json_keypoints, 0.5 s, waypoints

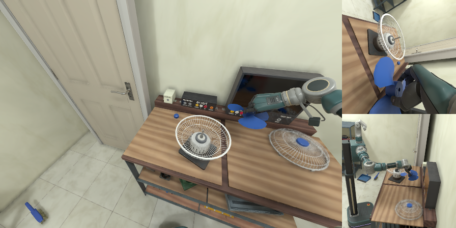R 503 -468 218, 51 -8 -85, 15 99 0, 24, tips 15 19 124, 15 72 125, 6 45 63, -10 42 56, -22 41 51. Base. Camera 135 -18 594, 74 -10 -67, -14 -99 0
{"arm": {"points": [441.6, -458.8, 320.9, 500.0, -490.0, 218.4, 506.7, -446.2, 218.5], "thumb": [14.8, 19.3, 124.3], "index": [14.8, 72.0, 125.1], "middle": [6.0, 45.1, 62.5], "ring": [-10.4, 42.2, 56.1], "little": [-22.0, 41.5, 50.8]}, "base": [0.0, 0.0, 0.000]}

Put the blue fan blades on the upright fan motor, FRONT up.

{"arm": {"points": [403.2, -299.9, 337.2, 466.7, -298.5, 234.4, 459.4, -270.3, 234.4], "thumb": [17.0, 45.3, 117.8], "index": [18.4, 46.5, 117.3], "middle": [6.0, 44.3, 63.0], "ring": [-10.6, 42.4, 55.8], "little": [-21.6, 41.5, 50.7]}, "base": [0.0, 0.1, 0.000]}
